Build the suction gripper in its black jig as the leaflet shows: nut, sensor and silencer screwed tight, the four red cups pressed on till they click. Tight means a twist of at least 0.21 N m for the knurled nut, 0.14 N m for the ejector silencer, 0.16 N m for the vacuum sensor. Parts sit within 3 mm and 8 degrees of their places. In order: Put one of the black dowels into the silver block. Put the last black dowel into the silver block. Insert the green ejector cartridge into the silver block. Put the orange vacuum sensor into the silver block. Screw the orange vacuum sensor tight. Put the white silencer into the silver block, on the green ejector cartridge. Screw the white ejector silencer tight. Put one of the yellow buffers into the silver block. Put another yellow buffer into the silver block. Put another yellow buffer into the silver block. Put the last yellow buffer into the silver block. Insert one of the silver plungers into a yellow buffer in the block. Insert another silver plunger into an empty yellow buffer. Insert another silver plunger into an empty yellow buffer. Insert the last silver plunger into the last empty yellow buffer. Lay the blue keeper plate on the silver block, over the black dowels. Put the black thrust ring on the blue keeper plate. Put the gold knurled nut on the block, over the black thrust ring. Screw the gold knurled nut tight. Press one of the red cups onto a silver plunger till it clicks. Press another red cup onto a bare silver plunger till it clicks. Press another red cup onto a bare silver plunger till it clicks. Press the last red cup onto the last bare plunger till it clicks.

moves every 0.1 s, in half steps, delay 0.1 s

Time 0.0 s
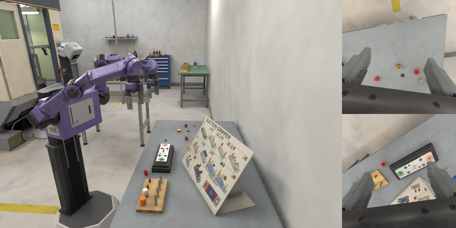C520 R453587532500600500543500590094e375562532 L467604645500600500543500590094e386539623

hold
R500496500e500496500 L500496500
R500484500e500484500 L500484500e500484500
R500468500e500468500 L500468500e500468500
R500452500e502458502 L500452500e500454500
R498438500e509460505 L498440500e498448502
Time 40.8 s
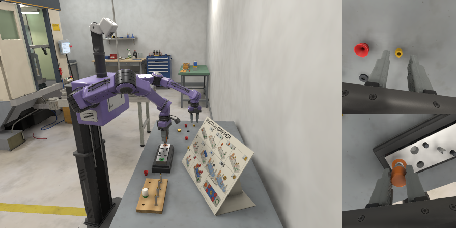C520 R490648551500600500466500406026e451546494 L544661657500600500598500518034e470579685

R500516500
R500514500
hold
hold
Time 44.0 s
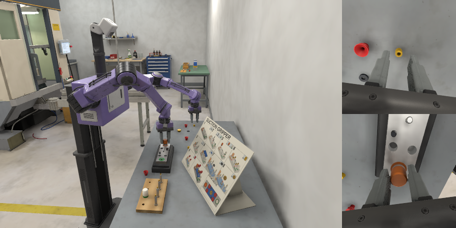C520 R490651551499600500411499454033e451541502 L544661657500600500598500518034e470579685

R502500500500366498500
R500500500500366500500e507546452
R500500500500368500500
R500500500500368500500
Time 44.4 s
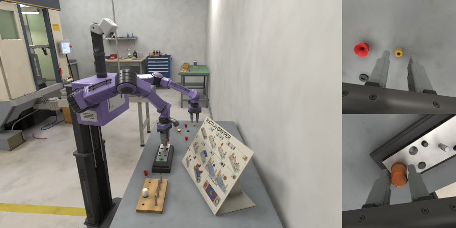C520 R490651551500600500473500404033e452549493 L544661657500600500598500518034e470579685

R500500500502366500500
R500500500500366500500e501546465
R500500500500366500500
R500500500500366500500
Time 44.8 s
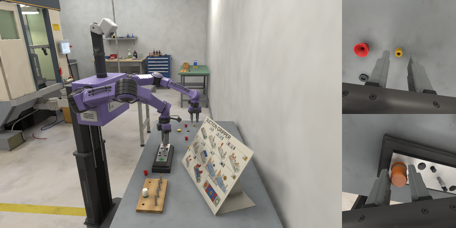C520 R490651551500600500553500415033e452556488 L544661657500600500598500518034e470579685

R500500500500392500500
R498502500500434500500
hold
R500500500
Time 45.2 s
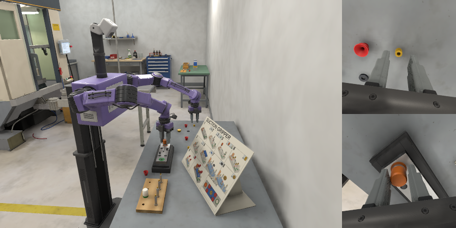C520 R490651551500600500587500451033e452560486 L544661657500600500598500518034e470579685

R500498500502502500481
hold
hold
R500500500500500500500
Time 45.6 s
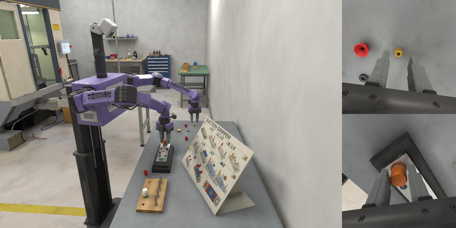C520 R490651551500600500587500450033e452560485 L544661657500600500598500518034e470579685

hold
hold
R500500500500524500500e500498500
R500500500500568500500
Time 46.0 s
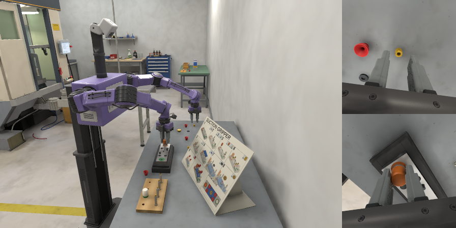C520 R490651551500600500585500448026e452560485 L544661657500600500598500518034e470579685

R500500500500608500500
R500500500500628502500e500460524
R500500500500634502500
R500500500500634502500e499460531
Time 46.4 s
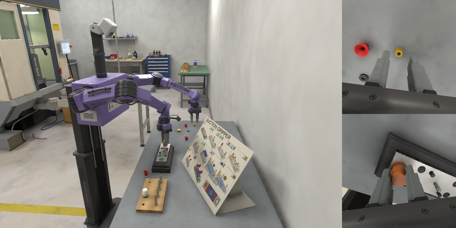C520 R490651551500600500530500405026e452554489 L544661657500600500598500518034e470579685

R500500500500634500500
R500500500500634500500e497462535
R500500500500634502500
R500500500500634502500
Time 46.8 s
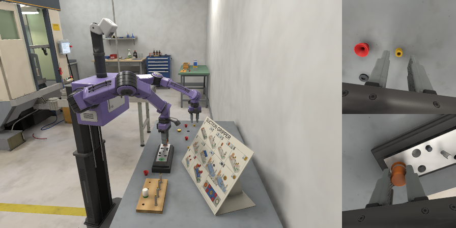C520 R490651551500600500450500413026e452546495 L544661657500600500598500518034e470579685

R500500500500634500500
R500500500500634500500
R500500500500634500500e490464552
R500500500500634500500
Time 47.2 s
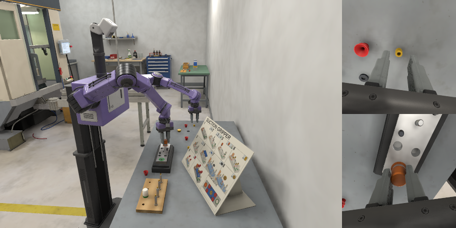C520 R490651551500600500403500477026e450539505 L544661657500600500598500518034e470579685

R500500500500634500500
R500500500500634500500
R500500500500610500500
R500500500500566500500
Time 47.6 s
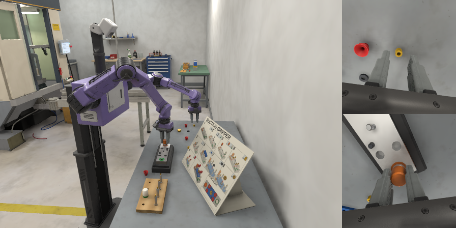C520 R490651551500600500416500554026e448533515 L544661657500600500598500518034e470579685

hold
hold
hold
hold
R500500500500500500510
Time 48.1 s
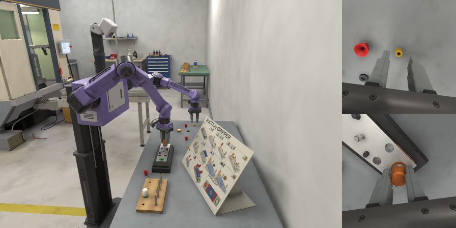C520 R490651551500600500423500563026e447533517 L544661657500600500598500518034e470579685

R500500500500500500508
hold
hold
R500500500500474500500
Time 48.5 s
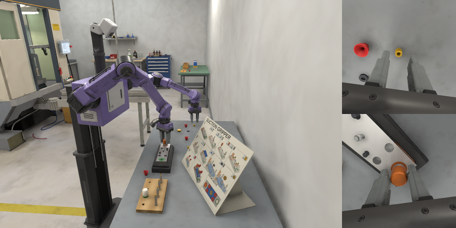C520 R490651551500600500423500563034e447533517 L544661657500600500598500518034e470579685

R500500500500430500500
R500500500500390500500
R500500498500372500500e516532435
R500500498500368500500
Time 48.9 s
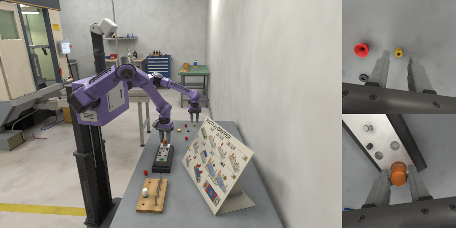C520 R490651551500600500403500524034e449536510 L544661657500600500598500518034e470579685

R500500498500366500500
R500500500500366500500
R500500500500366500500
R500500500500368500500
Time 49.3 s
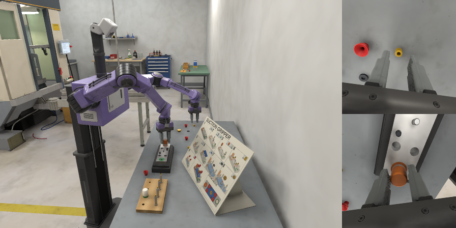C520 R490651551500600500416500445034e451543499 L544661657500600500598500518034e470579685

R500500500500366500500e507546452
R500500500500366500500
R500500500502366500500
R500500500502368500500
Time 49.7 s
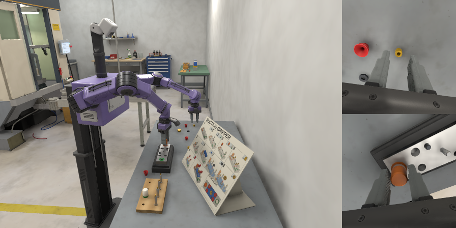C520 R490651551500600500484500401034e452551492 L544661657500600500598500518034e470579685

R500500500502368500500e501546465
R498500500500366500500
R500500500500366500500
R500500500500390500500e499536480
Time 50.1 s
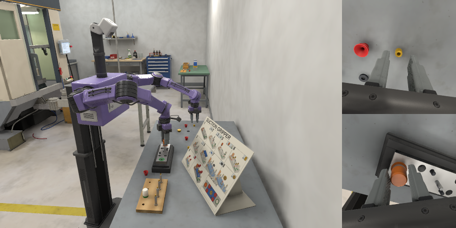C520 R490651551500600500561500421034e453558486 L544661657500600500598500518034e470579685

R500500500500434500500
hold
hold
R498500500500502500481
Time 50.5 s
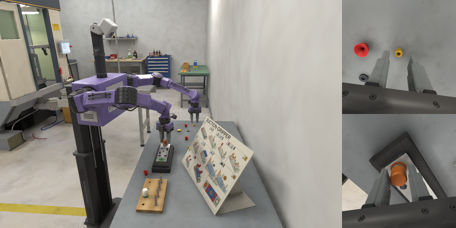C520 R490651551500600500587500451034e452561485 L544661657500600500598500518034e470579685

hold
hold
R500500500
R500500500500524500500
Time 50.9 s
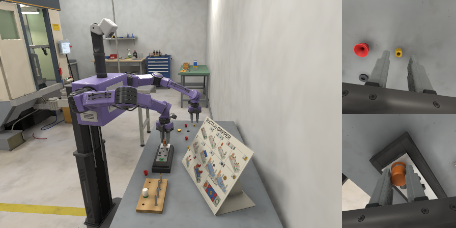C520 R490651551500600500587500450026e452561485 L544661657500600500598500518034e470579685

R500500500500568500500
R500500500500608500500e501468518
R500502500500628500500
R500502500500634500500
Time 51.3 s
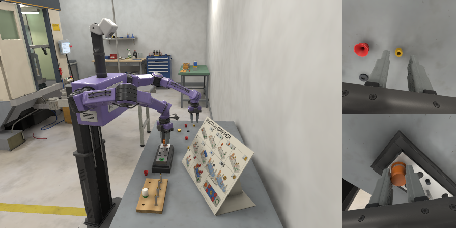C520 R490651551500600500558500418026e453556488 L544661657500600500598500518034e470579685

R500502500500634500500e499458531
R500502500500634500500
R500500500500634500500
R500500500500634500500e496458539
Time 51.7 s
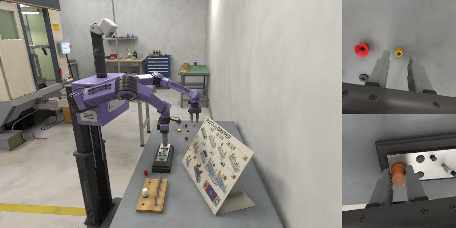C520 R490651551500600500479500402026e452548494 L544661657500600500598500518034e470579685

R500502500500634500500
R500502500500634500500
R500502500500634500500e491460550
R500502500500634500500
